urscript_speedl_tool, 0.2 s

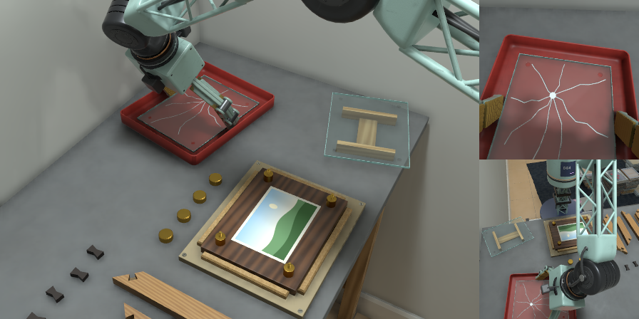R -65 793 1038, 32 86 39, 77 0 -64, 169. Camera 808, 2 68 74, 100 -2 0

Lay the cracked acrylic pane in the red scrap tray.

speedl(in_tool([-0.007, 0.001, 0.013, -0.01, 0.02, 0.00]), a=5)
rq_move(0)
